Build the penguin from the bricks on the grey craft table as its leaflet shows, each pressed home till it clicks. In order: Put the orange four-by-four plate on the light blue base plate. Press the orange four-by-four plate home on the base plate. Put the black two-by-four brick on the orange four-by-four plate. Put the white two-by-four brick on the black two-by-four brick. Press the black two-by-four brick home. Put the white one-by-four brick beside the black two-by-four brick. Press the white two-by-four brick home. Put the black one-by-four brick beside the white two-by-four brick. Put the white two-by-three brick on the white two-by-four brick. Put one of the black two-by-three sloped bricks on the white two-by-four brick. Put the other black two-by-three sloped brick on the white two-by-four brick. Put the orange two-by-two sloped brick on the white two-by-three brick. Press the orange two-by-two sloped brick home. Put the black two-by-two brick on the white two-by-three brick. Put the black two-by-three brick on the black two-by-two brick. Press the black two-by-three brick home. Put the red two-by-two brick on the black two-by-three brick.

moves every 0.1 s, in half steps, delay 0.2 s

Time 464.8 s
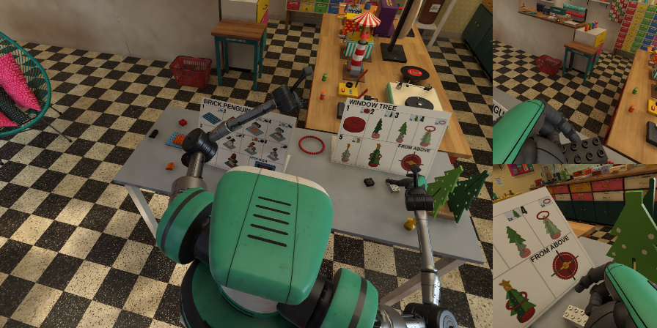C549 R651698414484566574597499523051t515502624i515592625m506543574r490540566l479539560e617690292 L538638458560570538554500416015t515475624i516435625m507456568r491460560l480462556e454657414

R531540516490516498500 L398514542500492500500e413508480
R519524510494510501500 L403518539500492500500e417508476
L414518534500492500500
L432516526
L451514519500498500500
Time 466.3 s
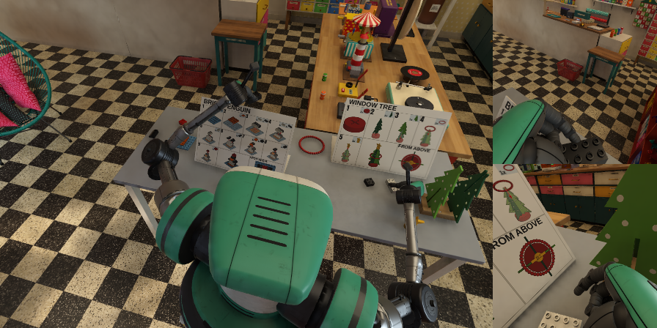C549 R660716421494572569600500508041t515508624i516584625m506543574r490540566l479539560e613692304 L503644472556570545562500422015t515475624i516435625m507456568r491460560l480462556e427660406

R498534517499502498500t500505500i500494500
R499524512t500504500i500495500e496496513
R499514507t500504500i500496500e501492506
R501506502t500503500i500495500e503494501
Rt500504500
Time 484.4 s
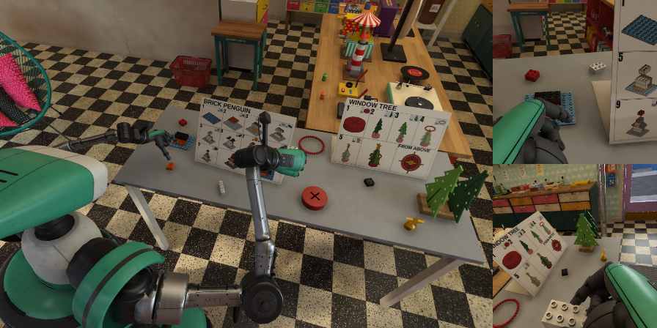C549 R535644394515570570598500480014t515526624i515565625m507543567r490540561l481536557e509665298 L418705453558580487491491401068t515509624i515397624m507456574r490460566l479461559e306676414

L562500416503484494500e569544516
L574500425503484494500e594552516
L585500438504484495500e614554510
L592502447506484495500e624546505
L596504454506484495500e627538497
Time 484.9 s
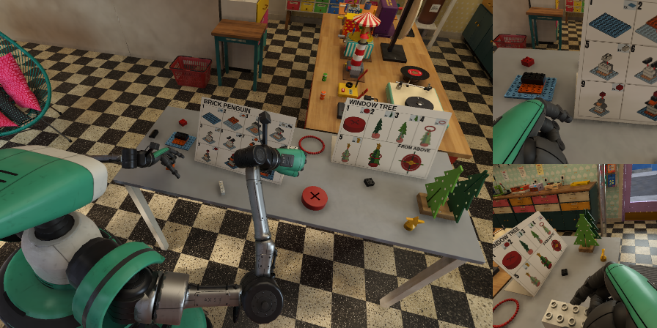C549 R535644394515570570598500480014t515526624i515565625m507543567r490540561l481536557e509665298 L433705431564577499505495400068t515509624i515397624m507456574r490460566l479461559e325688416

L595510457506484495500e622530488
L585516464506484495500e605522481
L568526471504486495500e583518477
L542532480503490496500
L518532491503494496500
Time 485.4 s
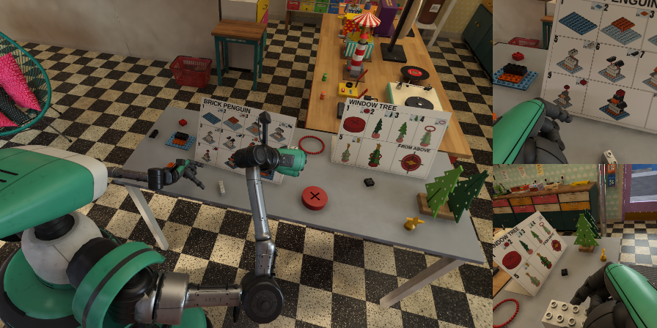C549 R535644394515570570598500479014t515526624i515565625m507543567r490540561l481536557e509665298 L457708421566574513520499402068t515509624i515397624m507456574r490460566l479461559e354695413

L504520498
L500508500
L500500500500500500500
hold
L502500499t500496501i500506501
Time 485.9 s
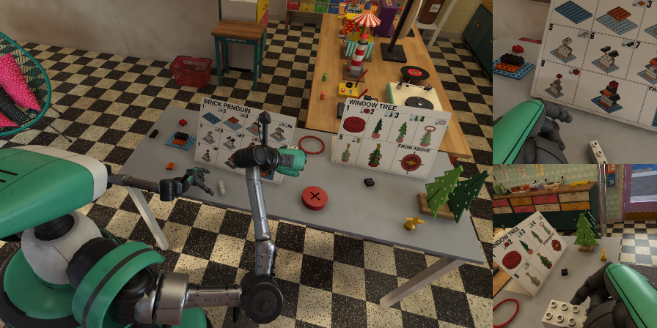C549 R535644394515570570598500480014t515526624i515565625m507543567r490540561l481536557e509665298 L461713419567573516523500403068t515509624i515397624m507456574r490460566l479461559e356697411

L510510502t500490501i500509501
L518522504500498500500t500489500
L529532508t500497499i500505500
L533538507500496500500t500498499i500503500
L531536508t500498500i500504500e526502489
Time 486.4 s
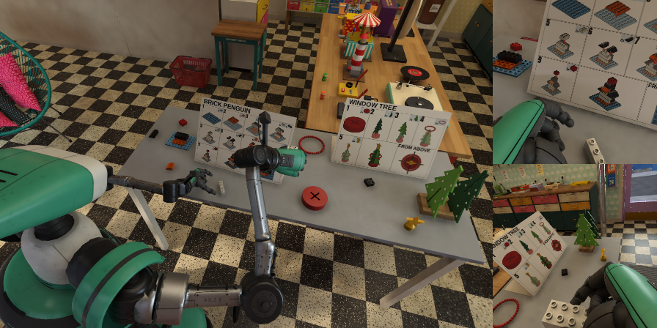C549 R535644394515570570598500480014t515526624i515565625m507543567r490540561l481536557e509665298 L465717420566573517524500403053t515499624i515406625m507456574r490460566l479461559e359699409

L525530505t500491501i500509501m500500498r500500498l500499499
L518520504t500499500i500501500m499500500r500500501l501500500
L513514502500498500500i500498500r500500501l500500501
Lm500500501r500500501
hold
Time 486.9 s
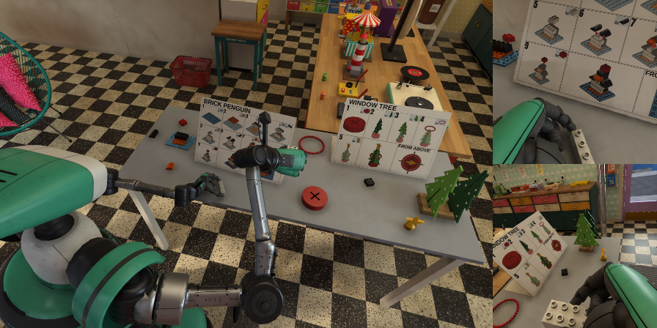C549 R535644394515570570598500480014t515526624i515565625m507543567r490540561l481536557e509665298 L471724422566573518526501403048t515496624i515411626m506456574r490460566l479461559e364699407

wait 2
L500500500
Lt500494500i500504500
hold
Lt500494500
Lt500495500i500504500
Lt500495500
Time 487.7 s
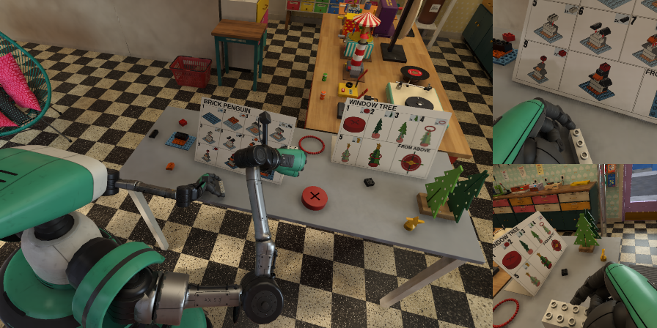C549 R535644394515570570598500480014t515526624i515565625m507543567r490540561l481536557e509665298 L471725422566573519527501404043t515493624i515413626m506456574r490460566l478461560e364699406

Lt500500501i500499500
Lt501488500i501511500m500500499r500500499l501500499
Lt502475496i502525497m500500497r500500497l501500497
Lt502465492i503535493
Lm500500497r500500497l501500497
Lt502465492i503536492m500500497r500500497l501499497
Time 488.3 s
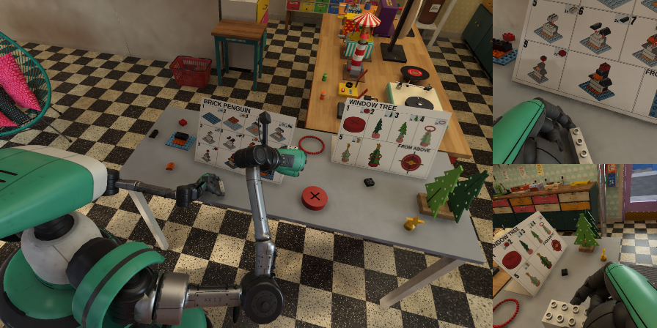C549 R535644394515570570598500480014t515526624i515565625m507543567r490540561l481536557e509665298 L471725422566573519527501404037t515487624i515415626m506456571r490460563l479461557e364699406

Lm500500497r500500497
Lm500500497r500500497l500500498
Lm500500497r500500497l500500498
hold
Lm500500498l501502501
hold
Ll501501501
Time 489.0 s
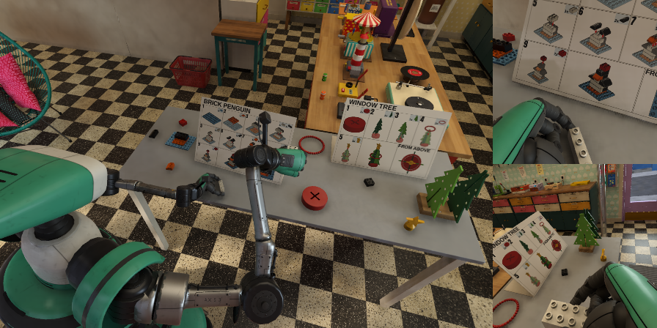C549 R535644394515570570598500480014t515526624i515565625m507543567r490540561l481536557e509665298 L471725422566573519527501404037t515488625i515416626m506456565r490460559l479462554e364699407

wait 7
L500478500
L497456499
L488432502502494499500e507480514
L471424509500486500500e504478516
L446428517500480500500e487484518
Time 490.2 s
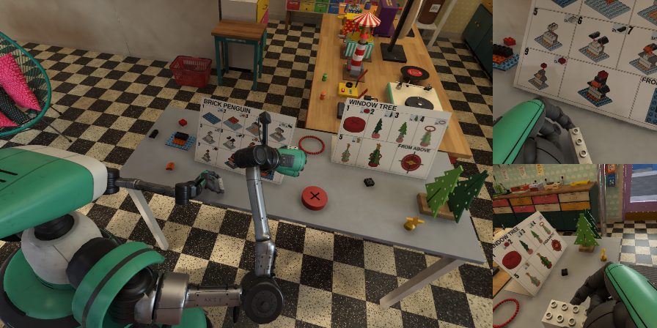C549 R535644394515570570598500480014t515526624i515565625m507543567r490540561l481536557e509665298 L470717422566573520528501404037t515488625i514416626m506456565r490460559l479462554e365697408

L422442523500478500500e469492518
L404464528500474500500e452500516
L399482530500470500500e447504512
L399494532500468500500e446504508
L402498538501466502500e446504505
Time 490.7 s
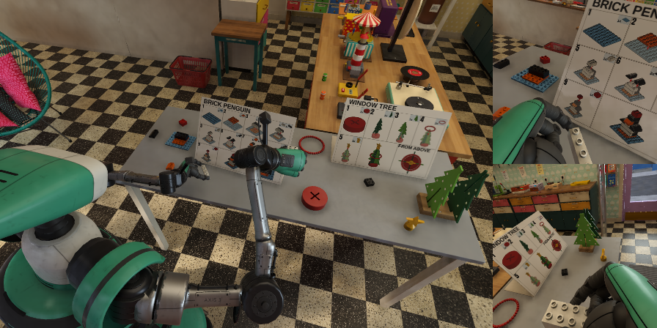C549 R535644394515569570598500480014t515526624i515565625m507543567r490540561l481536557e509665298 L450704428561572533547501412037t515488625i514416626m506456565r490460559l479462554e356696412

L413498550501466502500e458534479
L421498564500466500500e476574441
L426504579500464500500e487568441
L435504591501462502500e495532469
L451500600503462501500e510506493
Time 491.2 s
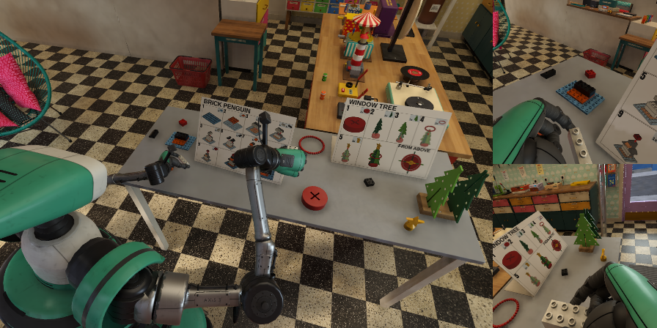C549 R535644394515570570598500480014t515526624i515565625m507543567r490540561l481536557e509665298 L428703443549572549571500429037t515488625i514416626m506456565r490460559l479462554e347706405

L464502604503464501500e519492506
L474502606503466501500e526482516
L480504608502468499500e531474520
L482514609500472500500
L482524604500476500500
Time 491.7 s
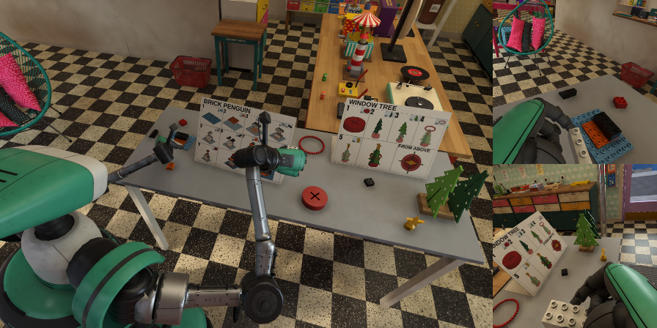C549 R535644394515570570598500480014t515526624i515565625m507543567r490540561l481536557e509665298 L418704470531572562589501454037t515488625i514416626m506456565r490460559l479462554e352704407

L485540584500480500500
L489552560502484499500
L493552533
L498544513
L499526503
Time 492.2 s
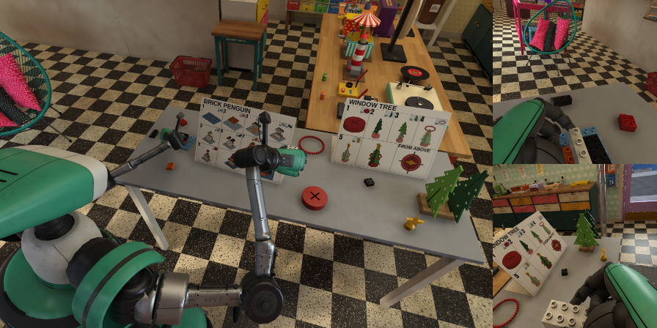C549 R535644394515570570598500480014t515526624i515565625m507543567r490540561l481536557e509665298 L414715490521572566595501469037t515488625i514416626m506456565r490460559l479462554e358700408

L500510500
hold
hold
L500508504500498500500
L498516510
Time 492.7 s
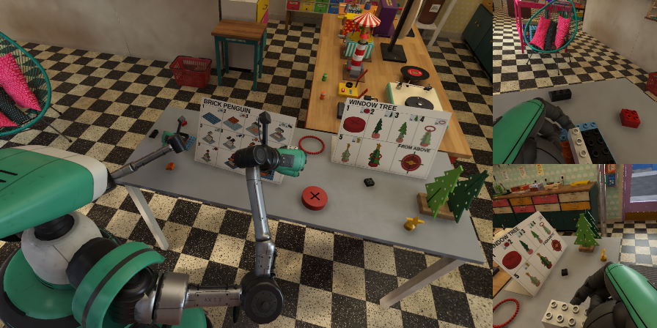C549 R535644394515570570598500480014t515526624i515565625m507543567r490540561l481536557e509665298 L415717490521572566595501469037t515488625i514416626m506456565r490460559l479462554e358701407

L500512509500498500500
L500506504
hold
L499500498
L499502498
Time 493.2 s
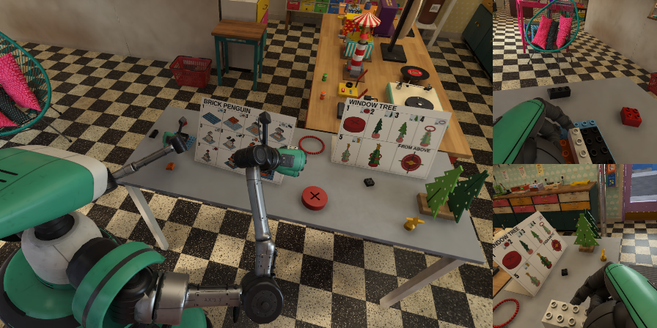C549 R535644394515570570598500480014t515526624i515565625m507543567r490540561l481536557e509665298 L414720492520572567595501470037t515488625i514416626m506456565r490460559l479462554e359701407

L500504500
L500508500
L500512500
L500516500e496500502
L500518500
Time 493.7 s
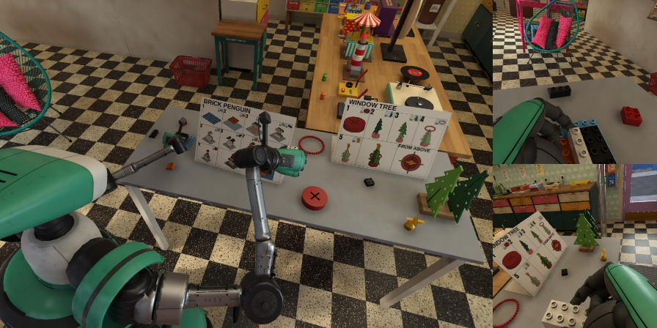C549 R535644394515569570598500480014t515526624i515565625m507543567r490540561l481536557e509665298 L414720492521571567595501470037t515487625i515416626m506456565r490460559l479462554e359701407

L500522500
L501522502
hold
hold
hold
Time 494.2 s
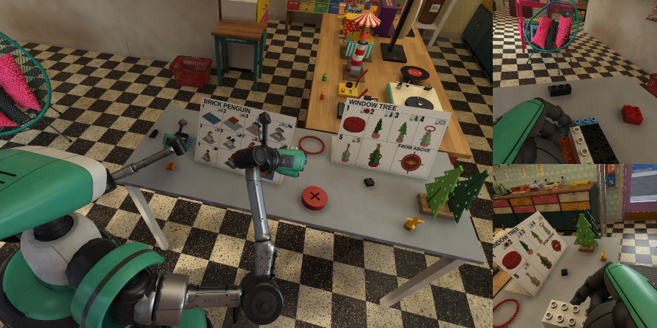C549 R535644393515569571598500480014t515526624i515565625m507543567r490540561l481536557e509665298 L414722491521571568595501470037t517487625i516415626m506456565r490460559l479462554e358701407

L500514500t500474495i501528496l500501500
L500510500500500500500t500491500i500510500l500500501
L500506500t500501500i500499500l500499500
L498504501t500501500i500499500l500499500
L498502501t499502500i500499500
L498498501t499502500i500499500
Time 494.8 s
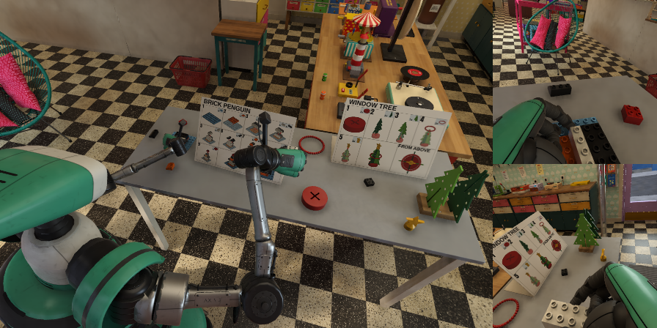C549 R535644394515570570598500480014t515526624i515565625m507543567r490540561l481536557e509665298 L414722491521570568595501469040t518489625i516413626m506456565r490460558l479461554e358702407

L498496501t499506500i500495500m500500501r500500501l501500501
L498494501t499511500i500490500m500501505r500500502l500500503
L498488501t499509500i500493500m500500506r500499504
L500482500t499505499i499498499m500500506r500500504l500500503
L500474500i499503500m500500504r500500504l500499503
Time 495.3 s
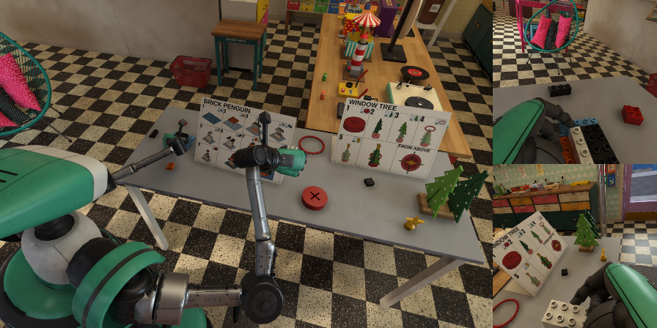C549 R535644394515570570598500480014t515526624i515565625m507543567r490540561l481536557e509665298 L414721491521571568595501470054t516499625i516404626m506457569r490460561l478462556e358702407

L499466498t499500500m500500503r500501503l501500502
L492452497500502500500i500501500
L483438498500506500500t500499500r500500502l500500501
L471420497500512500500e460486519
L463408494500518500500e446484522
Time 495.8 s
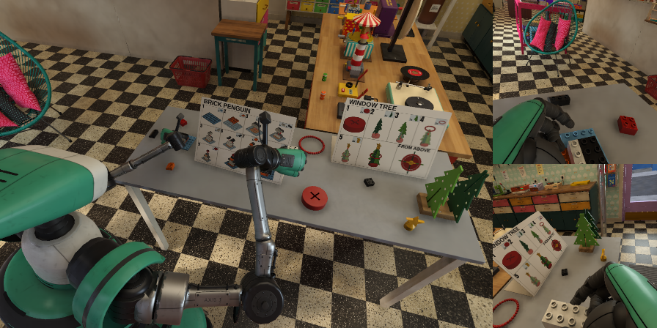C549 R535644394515570570598500480014t515526624i515565625m507543567r490540561l481536557e509665298 L413710491522571567595501468054t515500625i515407625m506457574r491460565l479461559e356700409

L456400494500524500500e441482522
L456400494500528500500e442482519
L456398494500528500500e444478518
L454398495500530500500e448474516
L454398495502530499500e451472514
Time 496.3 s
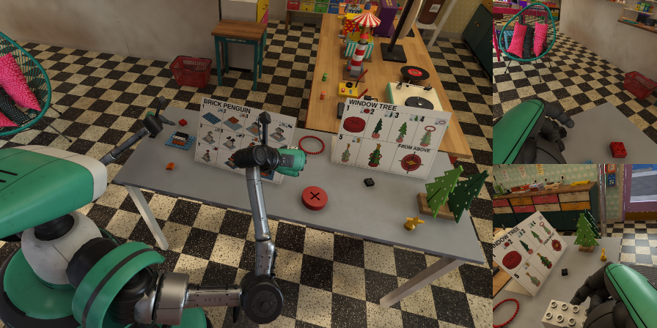C549 R535644394515570570598500480014t515526624i515565625m507543567r490540561l481536557e509665298 L403685489536571561586501448053t515499624i515407625m506457574r491460566l478461560e342695414

L454398495502530499500e456468514
L456400494500528500500e465464516
L457400495500526500500e473462517
L461410495500522500500
L466420495500518500500
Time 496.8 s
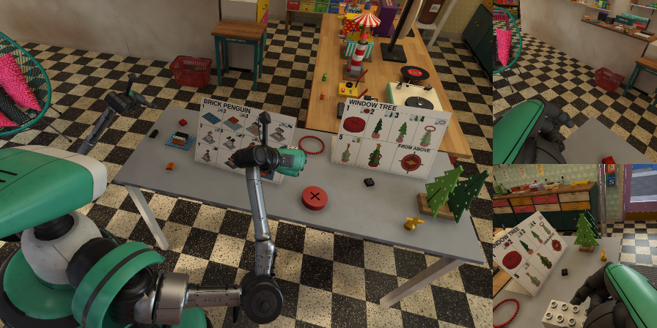C549 R535644394515569570598500480014t515526624i515565625m507543567r490540561l481536557e509665298 L392659487551570550569501428053t515499624i515407625m506457574r491460566l478461560e331686418

L473440496500512500500
L481458499
L490478498499502498500
L497492499
hold
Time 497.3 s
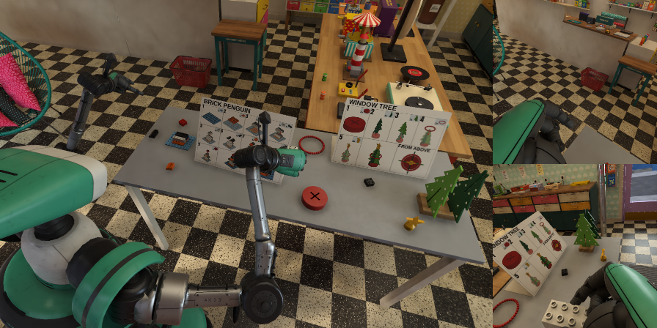C549 R535644394515570570598500480014t515526624i515565625m507543567r490540561l481536557e509665298 L386644486556570544562500422053t515499624i515407625m506457574r491460566l478461560e330680421

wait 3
B500501499
B500503498
B499506495
B498509493
B498513490
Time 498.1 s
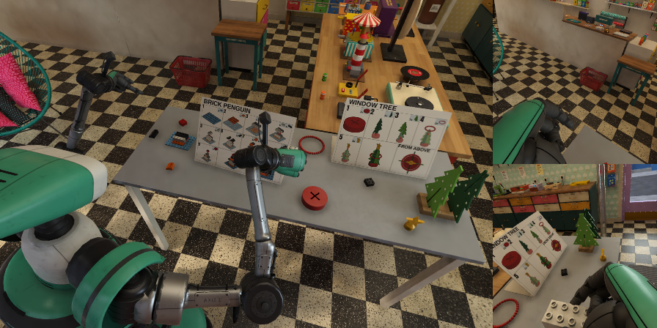C549 R535644394515570570598500479014t515526624i515565625m507543567r490540561l481536557e508665298 L386644486556570544562500421053t515499624i515407625m506457574r491460566l478461560e330680422

B498516488
B497519485
B497522482
B497525479
B496528477
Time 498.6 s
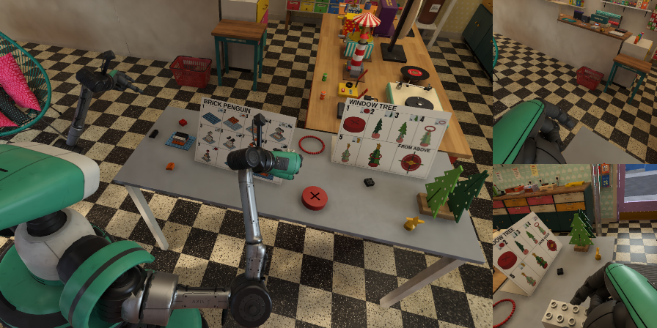C549 R531644390518570570597500475014t515526624i515565625m507543567r490540561l481536557e499665295 L386645489558570542558500419053t515499624i515407625m506457574r491460566l478461560e327680428

B496531475
B496534473
B495537471
B494540469
B495543466
